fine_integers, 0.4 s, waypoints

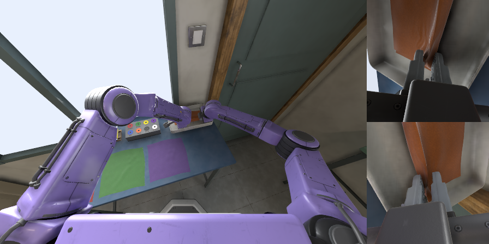R 652 -122 29, 48 13 -86, 83 23 50, 15. L 610 29 27, 48 13 -87, -83 -23 -50, 15. Base. Head 0 52. Camera 126 0 652, 62 0 -79, 0 -100 0
65238,-12156,2860,16712,21995,5913,1494,61041,2898,2660,-21394,16313,-4399,1509,0,0,0,-4,9077

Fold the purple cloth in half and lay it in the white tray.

63616,-12592,4402,16758,22052,5867,1794,59506,2486,4288,-21441,16351,-4326,1509,0,0,5,-33,9096
